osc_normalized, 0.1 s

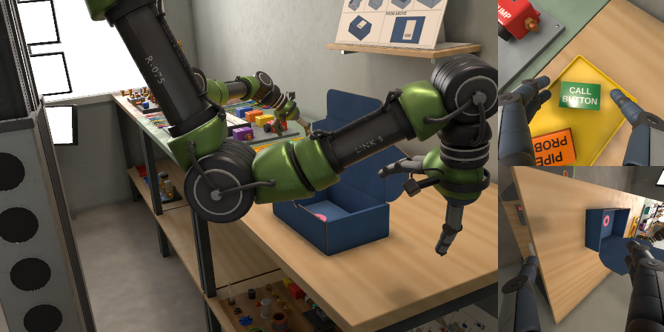R 494 -329 968, 0 69 -72, -16 71 68, 126, tips 0 -75 146, 12 74 147, -12 74 147. L 679 571 854, 39 42 -82, 66 -75 -7, 89, tips 0 53 145, 12 -53 147, -12 -53 147. Base. Camera 42 -903 1301, 28 90 -33, 94 -32 -9

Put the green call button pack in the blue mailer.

[0.000, 0.000, 0.000, 0.000, 0.000, 0.000, -1.00, 0.000, 0.000, 0.000, 0.000, 0.000, 0.000, 0.000, 0.000, 0.000, 0.001, 0.003, -0.049, 0.000, 0.000, 0.000, -0.28, 0.000, -0.021, 0.000, 0.000, 0.021, 0.000, 0.000, 0.016, 0.000, 0.000, 0.000, 0.000]
